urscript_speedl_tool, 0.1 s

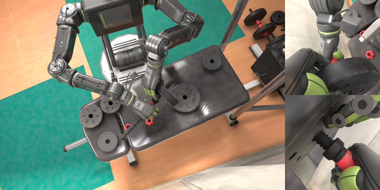R -38 1040 260, 44 89 -7, 71 -40 -58, 0, tips 13 59 113, 20 40 68, 5 38 68, -9 32 66, -18 30 64. L -25 922 336, 40 90 -15, 72 -20 67, 29, tips 15 -23 124, 21 -67 125, 4 -67 126, -12 -65 122, -28 -83 110. Base. Camera 1268, -9 95 31, 100 10 0

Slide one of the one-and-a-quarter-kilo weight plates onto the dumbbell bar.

speedl(in_tool([0.008, 0.003, -0.003, -0.04, 0.10, -0.02]), a=5) # right
rq_move(255) # right
set_thumb([0.000, 0.000, 0.000]) # right
set_index([0.020, 0.008, 0.004]) # right
set_middle([0.000, 0.000, 0.000]) # right
set_ring([0.000, 0.000, 0.000]) # right
set_little([0.000, 0.000, 0.000]) # right
speedl(in_tool([0.000, 0.000, 0.000, 0.00, 0.00, 0.00]), a=5) # left
rq_move(215) # left
set_thumb([0.000, 0.000, 0.000]) # left
set_index([0.000, 0.000, 0.000]) # left
set_middle([0.000, 0.000, 0.000]) # left
set_ring([0.000, 0.000, 0.000]) # left
set_little([0.000, 0.000, 0.000]) # left
set_base([0.000, 0.000, 0.00])
